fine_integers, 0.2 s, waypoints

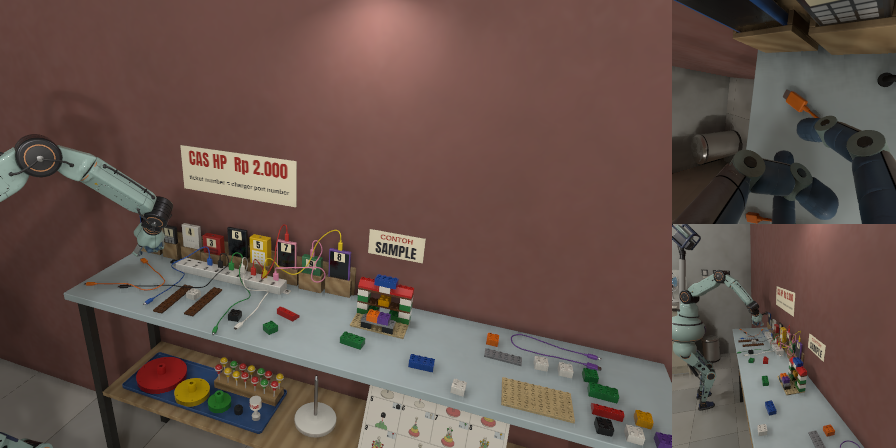R 503 -306 77, 42 52 -74, -47 -58 -67, 30, tips 0 28 101, 18 10 147, -17 10 147. Base. Camera -866 -1158 829, 91 13 -39, 15 -99 4
50320,-30613,7724,-22942,8177,-3172,3000,0,2818,10096,1789,1045,14687,-1749,993,14680,0,0,0

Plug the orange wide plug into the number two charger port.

51231,-29965,7224,-23035,8084,-3206,2989,0,2814,10168,1845,1085,14697,-1726,1002,14665,5,51,0
